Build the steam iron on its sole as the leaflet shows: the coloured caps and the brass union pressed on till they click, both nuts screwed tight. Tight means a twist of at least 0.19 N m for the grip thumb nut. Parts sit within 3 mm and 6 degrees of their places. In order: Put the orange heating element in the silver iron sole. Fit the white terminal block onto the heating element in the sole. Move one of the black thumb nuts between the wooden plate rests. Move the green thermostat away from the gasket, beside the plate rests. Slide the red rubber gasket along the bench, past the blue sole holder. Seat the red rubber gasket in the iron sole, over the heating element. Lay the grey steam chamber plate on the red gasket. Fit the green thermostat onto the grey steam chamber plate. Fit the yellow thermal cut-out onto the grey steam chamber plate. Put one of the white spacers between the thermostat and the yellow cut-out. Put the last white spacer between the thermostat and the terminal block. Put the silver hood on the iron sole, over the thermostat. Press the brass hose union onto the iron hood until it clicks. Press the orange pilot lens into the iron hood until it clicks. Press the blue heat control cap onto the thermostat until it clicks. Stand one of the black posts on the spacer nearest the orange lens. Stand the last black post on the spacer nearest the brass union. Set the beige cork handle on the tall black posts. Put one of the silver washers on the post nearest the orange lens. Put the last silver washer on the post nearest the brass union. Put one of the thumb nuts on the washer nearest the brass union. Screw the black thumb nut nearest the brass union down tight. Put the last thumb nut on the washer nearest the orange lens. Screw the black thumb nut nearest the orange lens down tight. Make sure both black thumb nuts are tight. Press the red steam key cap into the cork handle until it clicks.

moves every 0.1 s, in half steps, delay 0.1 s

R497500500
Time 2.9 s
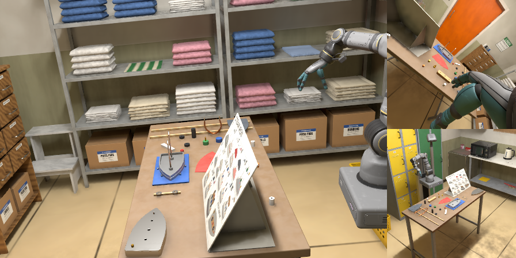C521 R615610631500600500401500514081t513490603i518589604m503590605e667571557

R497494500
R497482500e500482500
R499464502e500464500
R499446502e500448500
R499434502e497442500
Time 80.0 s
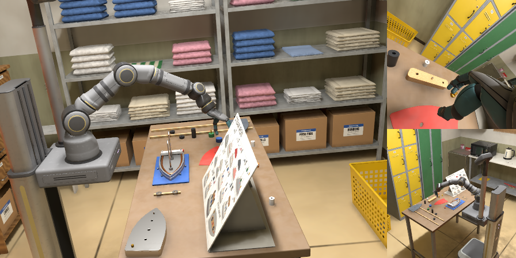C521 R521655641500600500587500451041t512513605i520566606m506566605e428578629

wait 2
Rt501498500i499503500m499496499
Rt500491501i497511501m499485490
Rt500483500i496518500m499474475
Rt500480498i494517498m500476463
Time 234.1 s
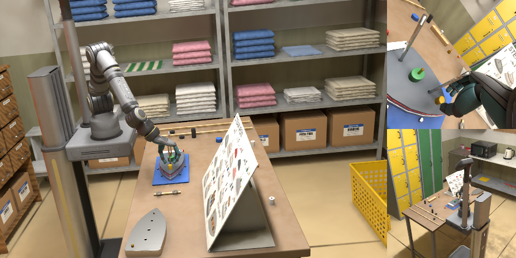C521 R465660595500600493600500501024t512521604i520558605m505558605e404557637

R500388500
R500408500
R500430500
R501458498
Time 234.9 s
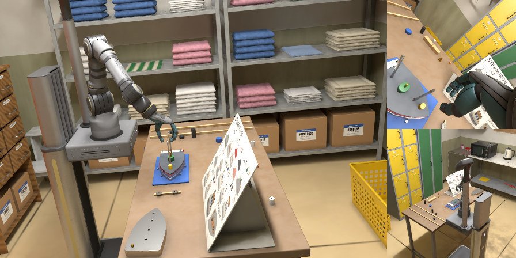C521 R465637595500600493600500500024t512521604i520558605m505558605e399551650

hold
Rt500499500i500501500
R500500500t500493502i499509502m499494497
Rt500482501i497520501m499482481
Rt500474500i496526499m500481468
Rt500476498i495522497m501488467
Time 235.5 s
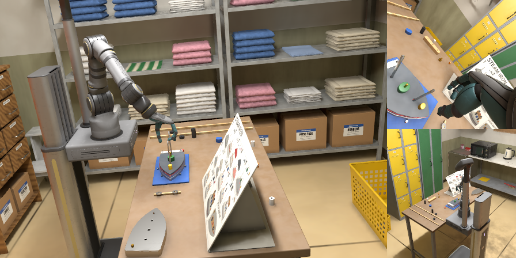C521 R465637595500600493600500500032t512513606i519567607m504549599e399551650

Ri496512497m501497479
Rm500498491
Rm500499495
Rm500500496
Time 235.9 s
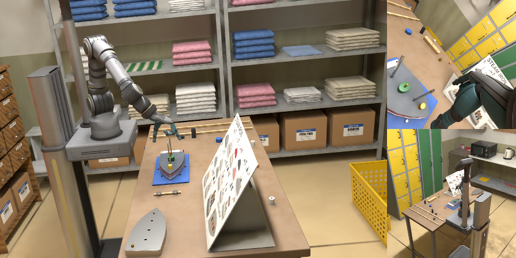C521 R465637595500600493600500500059t512490603i513588604m505536566e399551650

hold
R503496500t500507502i499498501m500500499
R506474502500502500500t500513501i499493501
R513450506503504500500t501516501i500489501
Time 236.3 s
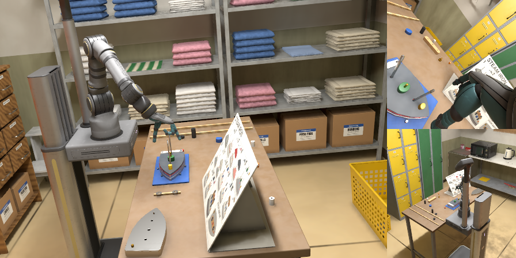C521 R465636595500600493600500500059t512491603i513588604m505537562e399551650

R542458525506508500500t500512500i500488500
R576486546510512498500t500511500i500488500
R605516565513516498500t500512500i500487500
R618534574514518496500t500507500i500488500
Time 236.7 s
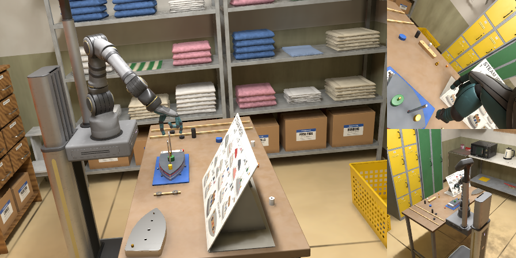C521 R472631599500600496600500496032t513510605i513572605m505537562e399551652

R621542577515518495500i500495500
R621544577515520495500t500502500i500496500e553520474
R621544577516520493500t500498500i500499500
R623544578516520493500t500503499i500494499m500500499
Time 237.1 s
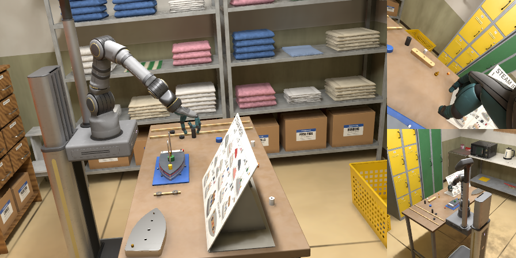C521 R491638611502600505599499485022t513515605i513563605m505536562e407553649

R623544578516520493500t500501500i500499500m501500500
R623544578515520495500t500505500i500496500m500500499e591540520
R623544578515520495500t500501500i500501500m500500501e598546539
R623544578515520495500i500501500e601554554
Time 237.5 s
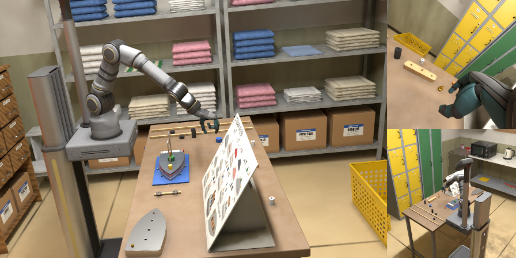C521 R508644622505599513597498476019t513517604i513560605m506536562e419558648

R621544577515520495500t500499500e598562560
R621544577515520495500e593572564
R621544577515520495500e589584571
R621544577515520495500e584598577
